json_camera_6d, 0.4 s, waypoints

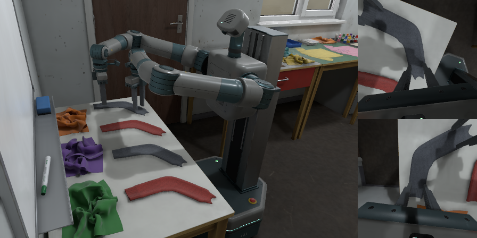R -396 -97 1457, -5 87 49, 33 48 -81, 38. L -208 -72 1434, -5 87 49, 62 -36 70, 38. Base. Camera 1469, 5 -87 -49
{"right": {"position": [-0.396, -0.097, 1.457], "rotation": [0.944, -0.122, 0.307, 0.326, 0.480, -0.815], "gripper": 0.038}, "left": {"position": [-0.208, -0.072, 1.434], "rotation": [-0.785, -0.335, 0.521, 0.617, -0.361, 0.699], "gripper": 0.038}, "base": [0.000, 0.000, 0.000]}

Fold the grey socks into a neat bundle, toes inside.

{"right": {"position": [-0.397, -0.079, 1.468], "rotation": [0.944, -0.122, 0.306, 0.326, 0.479, -0.815], "gripper": 0.038}, "left": {"position": [-0.208, -0.053, 1.444], "rotation": [-0.785, -0.335, 0.521, 0.617, -0.361, 0.699], "gripper": 0.038}, "base": [0.000, 0.000, 0.000]}
